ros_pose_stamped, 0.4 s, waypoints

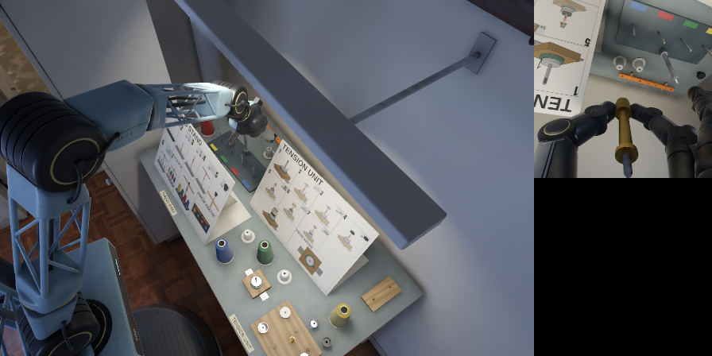R 727 331 1092, 42 20 -89, -40 92 2, 14, tips 0 -20 175, 30 94 177, 0 17 177, -30 98 176. Base. Camera 419 -375 1982, 23 51 -83, 90 -44 -2
pose: {position: {x: 0.7270, y: 0.3315, z: 1.0920}, orientation: {x: -0.197, y: 0.951, z: 0.056, w: 0.230}}
gripper: {position: 0.0135}
thumb: {thumb_x: 0.0000, thumb_y: -0.0199, thumb_z: 0.1747}
index: {index_x: 0.0303, index_y: 0.0942, index_z: 0.1765}
middle: {middle_x: 0.0000, middle_y: 0.0169, middle_z: 0.1768}
ring: {ring_x: -0.0303, ring_y: 0.0977, ring_z: 0.1755}
base: {forward: 0.0000, left: 0.0000, turn_left: 0.000}

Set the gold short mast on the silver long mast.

pose: {position: {x: 0.7323, y: 0.4340, z: 1.0782}, orientation: {x: -0.395, y: 0.909, z: 0.017, w: 0.133}}
gripper: {position: 0.0000}
thumb: {thumb_x: 0.0000, thumb_y: -0.0010, thumb_z: 0.1670}
index: {index_x: 0.0303, index_y: 0.0941, index_z: 0.1766}
middle: {middle_x: 0.0000, middle_y: -0.0112, middle_z: 0.1636}
ring: {ring_x: -0.0303, ring_y: 0.0976, ring_z: 0.1756}
base: {forward: -0.0001, left: 0.0000, turn_left: 0.000}
